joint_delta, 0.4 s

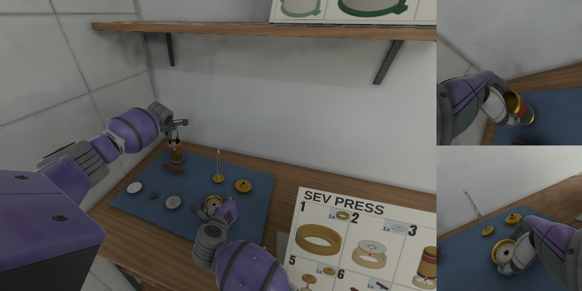R joints 52 -10 -89 71 -21 -66 146, 430 261 28, 35 68 -65, 88 -47 0, 39, tips 15 9 124, 15 82 125, 6 45 63, -10 43 56. L joints 59 55 -36 60 40 -60 39, 551 558 105, 0 0 -100, -76 -65 0, 48, tips 16 -15 125, 24 -78 125, 6 -77 126, -10 -41 61. Torso joints 512. Base. Camera 109 47 572, 68 43 -59, 54 -84 0

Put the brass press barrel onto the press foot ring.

R499500499500499500501485t501525497i502477496m500500500r500500500 L484533511674447342674485t502468492i499516497m500520494r500500497
